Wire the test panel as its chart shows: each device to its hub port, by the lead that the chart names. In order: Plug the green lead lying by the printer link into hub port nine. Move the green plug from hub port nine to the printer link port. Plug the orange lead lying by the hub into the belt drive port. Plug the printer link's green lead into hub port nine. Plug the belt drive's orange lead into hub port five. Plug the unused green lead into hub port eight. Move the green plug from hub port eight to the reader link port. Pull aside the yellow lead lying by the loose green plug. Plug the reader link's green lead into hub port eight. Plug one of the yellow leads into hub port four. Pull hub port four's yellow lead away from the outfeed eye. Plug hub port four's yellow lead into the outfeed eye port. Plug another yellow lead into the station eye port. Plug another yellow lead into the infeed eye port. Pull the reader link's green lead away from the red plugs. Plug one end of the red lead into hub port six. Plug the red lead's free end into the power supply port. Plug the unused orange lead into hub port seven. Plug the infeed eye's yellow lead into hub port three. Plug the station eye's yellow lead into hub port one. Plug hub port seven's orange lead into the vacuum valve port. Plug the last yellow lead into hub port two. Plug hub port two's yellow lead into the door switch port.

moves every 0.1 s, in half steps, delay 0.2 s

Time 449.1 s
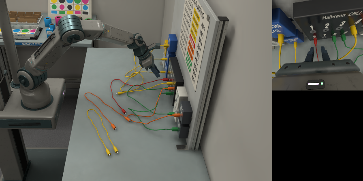C536 R536712585558581499498501400025e436633540

R414500393500558503500e425456520
R414502390501560501500e433464519
R415502389500560500500e440470520
R415506392499560501500
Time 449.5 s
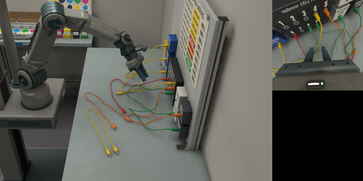C536 R518710567554582480464501407028e419621545

R418514397499560501500
R424528403499556501500
R442548425499548501500
R459564447499536501500
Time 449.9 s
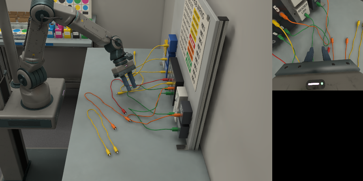C536 R501712545541582460429501429028e408616549

R478566471499524501500
R490556488500512500500
R497536497500506500500
R500522500
